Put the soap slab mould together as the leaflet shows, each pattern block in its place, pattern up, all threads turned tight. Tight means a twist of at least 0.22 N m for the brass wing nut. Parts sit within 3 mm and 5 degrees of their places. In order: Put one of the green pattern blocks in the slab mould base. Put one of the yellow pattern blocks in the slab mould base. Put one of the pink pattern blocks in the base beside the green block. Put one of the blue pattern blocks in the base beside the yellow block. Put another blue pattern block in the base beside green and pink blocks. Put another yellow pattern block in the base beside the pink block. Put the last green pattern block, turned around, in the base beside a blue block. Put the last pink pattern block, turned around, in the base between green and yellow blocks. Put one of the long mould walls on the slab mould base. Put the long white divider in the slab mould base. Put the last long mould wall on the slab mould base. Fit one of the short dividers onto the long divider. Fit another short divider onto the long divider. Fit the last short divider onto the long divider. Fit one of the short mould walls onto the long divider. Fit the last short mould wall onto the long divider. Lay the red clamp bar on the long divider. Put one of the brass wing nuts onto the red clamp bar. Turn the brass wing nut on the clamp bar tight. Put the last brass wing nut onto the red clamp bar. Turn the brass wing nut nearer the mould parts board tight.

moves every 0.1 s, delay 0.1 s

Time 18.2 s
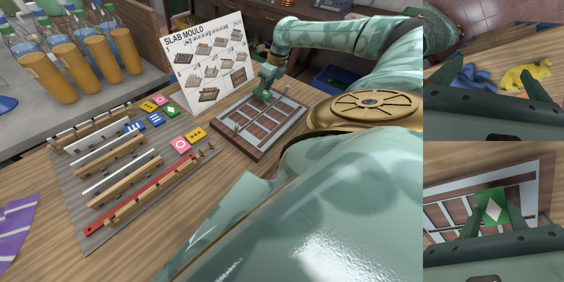C554 R557606392491600499572508569048e598534332 L382579146500600500403500477110e446523112 E452554

R509503504
R504503501500499500500
R501503500
hold
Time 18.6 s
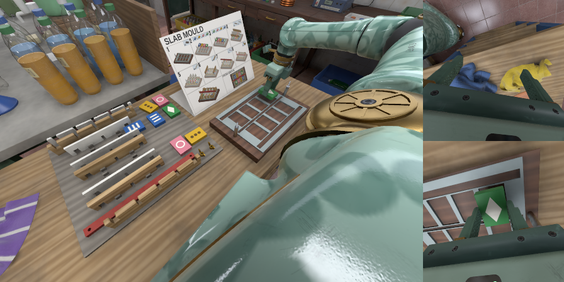C554 R561607394491600499571507570048e598534332 L382579146500600500403500477110e447523112 E452554

hold
hold
hold
R500504500
R500509500
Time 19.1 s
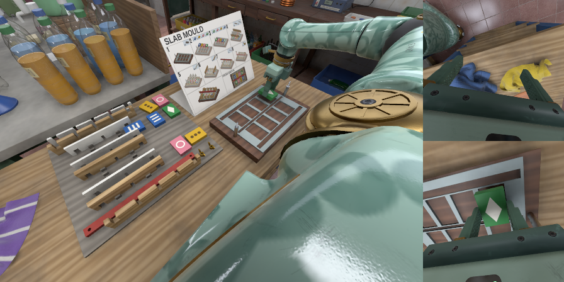C554 R560608394491600499571507570048e597534333 L382579146500600500403500477110e447523112 E452554

R500509500
R500505500
R501502500
R503501500500500499500
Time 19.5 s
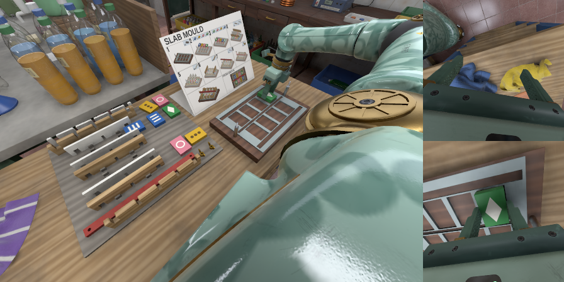C554 R560611394491600499571507570048e597534333 L382579146500600500403500477110e447523112 E452554

R502503500500501495500
R500505499501501492500
R499504500501500494500
hold
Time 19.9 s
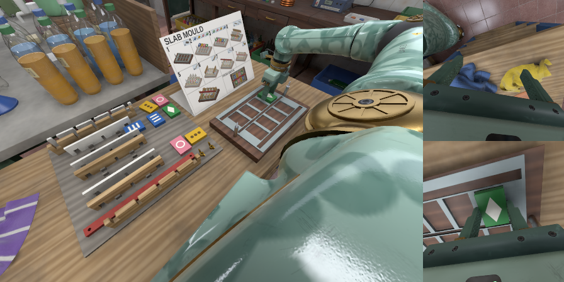C554 R561613394499600500572501569048e596535334 L382579146500600500403500477110e447523112 E452554

hold
hold
R500500499500500500511
hold
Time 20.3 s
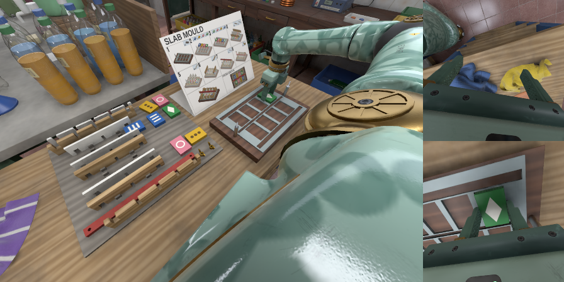C554 R561613394499600500572501569058e596535334 L382579146500600500403500477110e447523112 E452554

hold
hold
R500500500
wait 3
R500489500
R499478499500499500500
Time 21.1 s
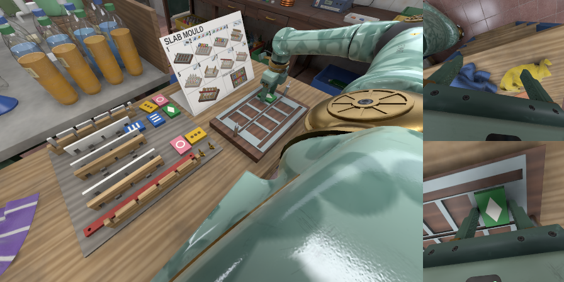C554 R561613394499600500572501569059e596535334 L382579146500600500403500477110e447523112 E452554

R493476495500496500500e505499496
R485480490499492500500
R472485482499484500500
R460490474500477500504
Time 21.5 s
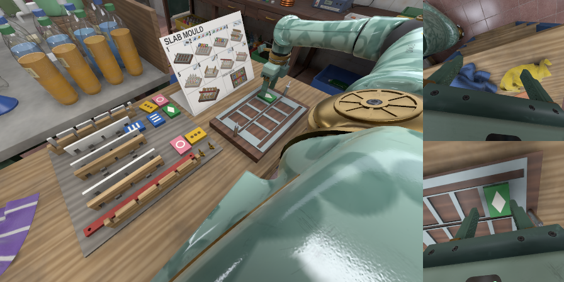C554 R556603391499600500565501576059e597534333 L382579146500600500403500477110e446523112 E452554

R451494468500473500500
R446498465499470500500
R444500464499469500500
R445501464499469500500
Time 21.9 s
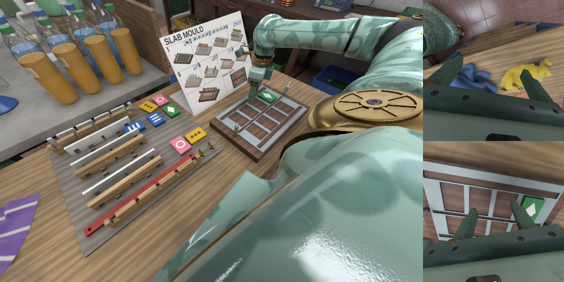C554 R535601377500600500529500596063e593536337 L382579146500600500403500477110e446523112 E452554

R445501463499469500500
R445500463499469500500
R445500464499469501500e461513522
R445502464499469501500
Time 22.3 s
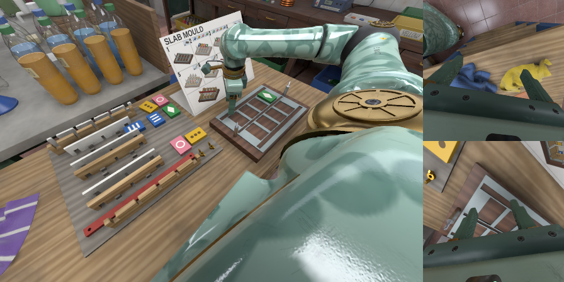C554 R511601361501600500482500598063e579543346 L382579146500600500403500477110e447523112 E452554

R448506466500471501500
R454511469500474500500
R466515476499480500500
R477517484499487501500
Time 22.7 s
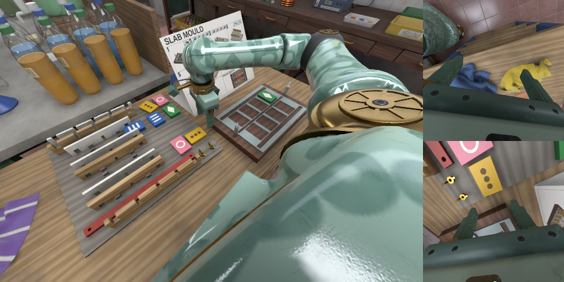C554 R490605347501600500444501583063e560549353 L382579146500600500403500477110e447523112 E452554

R488514491500493501500
R496510496
R499506499500499500500
R500503500
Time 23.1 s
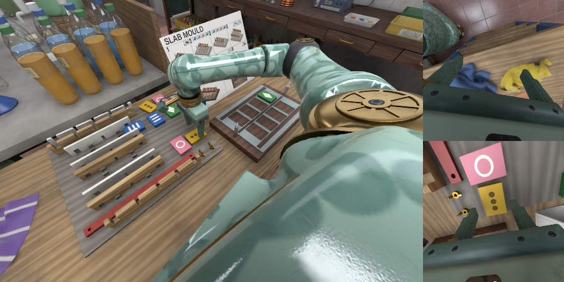C554 R485610343501600500436501577063e556552353 L382579146500600500403500477110e447523112 E452554

R500501500
hold
hold
R501507500500500501500
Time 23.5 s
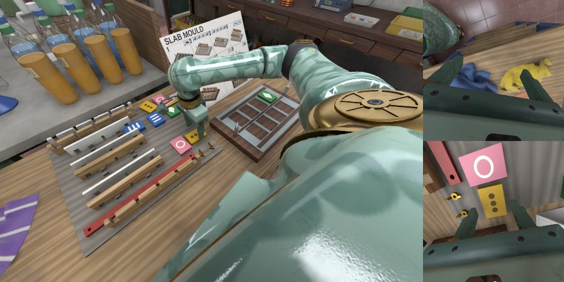C554 R485611343501600500436501577063e556552353 L382579146500600500403500477110e447523112 E452554

R501515500
R501517500
R501515500
R501509499
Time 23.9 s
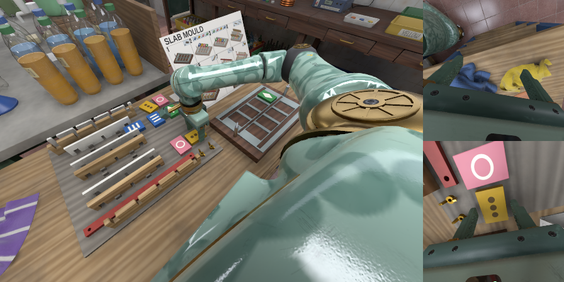C554 R485618343500600500436500577063e557555352 L382579146500600500403500477110e447523112 E452554

hold
hold
R500499500500501501473
hold
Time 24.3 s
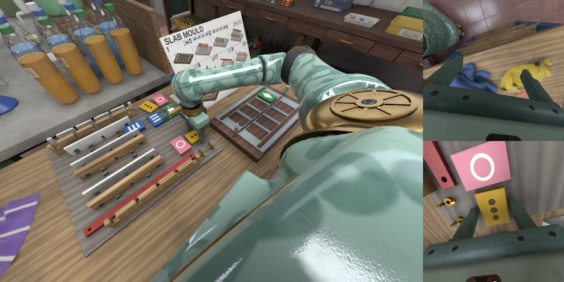C554 R485618343500600500436500577055e557556352 L382579146500600500403500477110e447523112 E452554

R500500500500500500500
hold
hold
hold
R500489500
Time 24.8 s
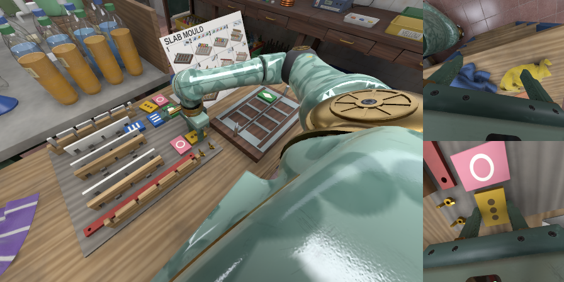C554 R485618343499600500436500577048e557556352 L382579146500600500403500477110e447523112 E452554

R501479501
R504475502500503500500
R508477504500507500500
R516482509499513500500
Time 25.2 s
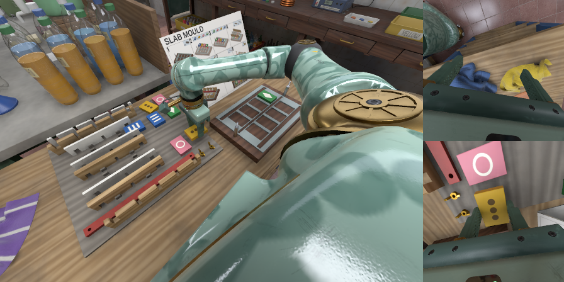C554 R487609344499600500440500580048e559551352 L382579146500600500403500477110e447523112 E452554

R525487514498520500500
R533491517498526500500
R537494519499530500500
R539497520499531500500
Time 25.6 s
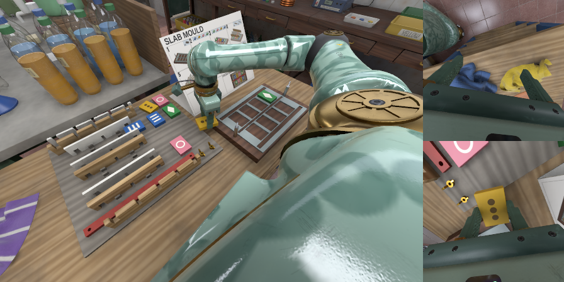C554 R500605351498600498473502596048e573545349 L382579146500600500403500477110e447523112 E452554

R539499521499531500500
R539499521498532500500
R539499521499532501500
R539500521499531501500
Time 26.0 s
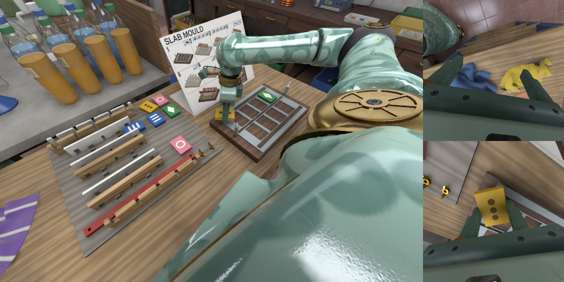C554 R517605360496600496521504598048e587540341 L382579146500600500403500477110e447523112 E452554

R538500521499531501500
R535501520500529501500
R532502517500525501500
R525502513500520501500
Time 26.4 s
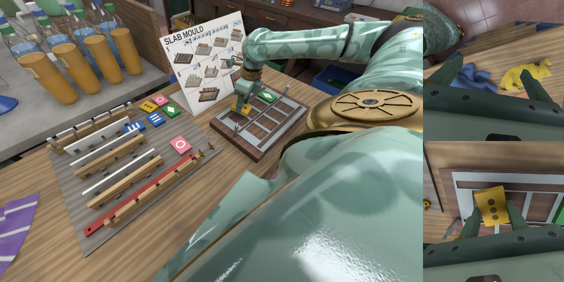C554 R532605369493600498560506580048e596534334 L382579146500600500403500477110e447523112 E452554

R518502510500514501500
R511503506500509500500
R506504503500505500500
R503503501
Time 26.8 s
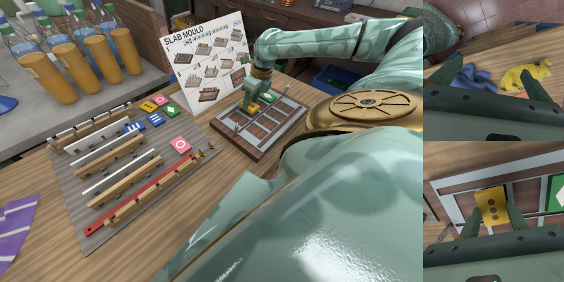C554 R537607372491600498572507570048e598533332 L382579146500600500403500477110e447523112 E452554

R501502500
R500501500
hold
hold
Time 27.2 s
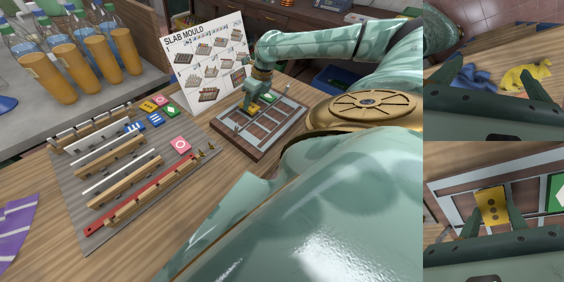C554 R537608372491600498572507569048e598533332 L382579146500600500403500477110e447523112 E452554

hold
R501504499
R501509498500500501500
R501508498
R501505499
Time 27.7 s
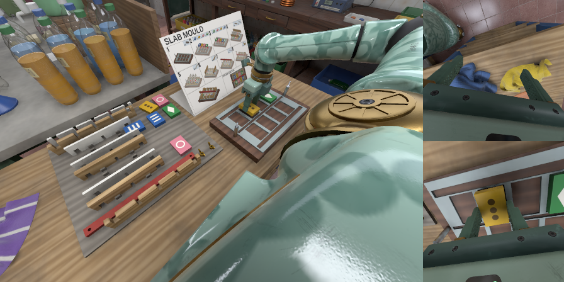C554 R538610372491600498572508569048e598533332 L382579146500600500403500477110e447523112 E452554

R502503500
R503502500500500498500
R502503500501500495500
R499505500501500492500
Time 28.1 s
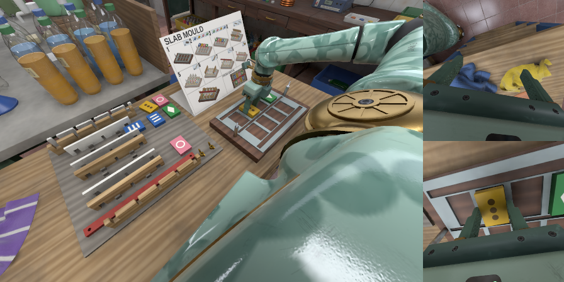C554 R539612372493600499572506569048e598534333 L382579146500600500403500477110e447523112 E452554

R499504500501500494500
hold
hold
R500501500500500500511
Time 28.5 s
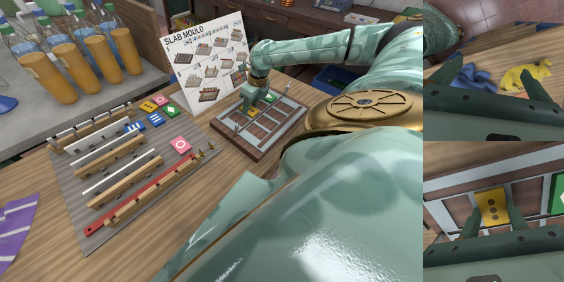C554 R538613372499600500572501569048e596535334 L382579146500600500403500477110e447523112 E452554

hold
hold
hold
hold
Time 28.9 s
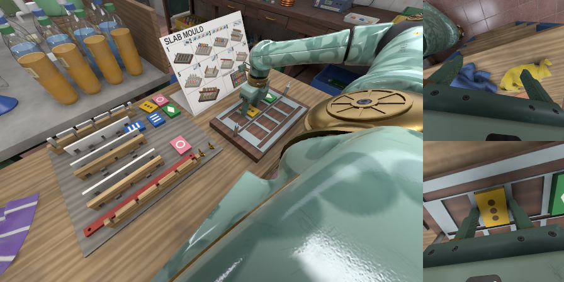C554 R538613372499600500572501569059e596535334 L382579146500600500403500477110e447523112 E452554

hold
R500488499
R499478499
R493477495
R483482490
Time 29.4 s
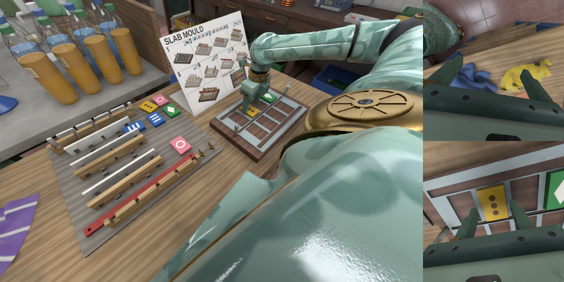C554 R537606371499600500572501569059e597534333 L382579146500600500403500477110e446523112 E452554

R469487483
R457490475499501500504
R449494470
R445498467500501499500
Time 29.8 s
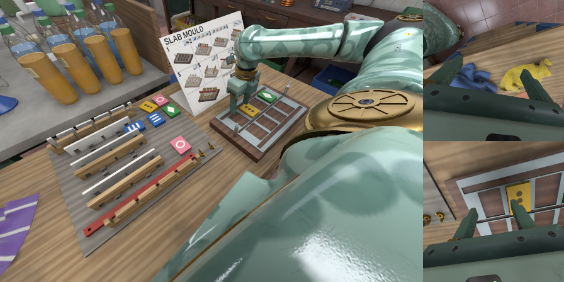C554 R520601361499600500573501569063e589538340 L382579146500600500403500477110e447523112 E452554

R444500466e455519527
R443500467
R444500467500501501500
R445503466
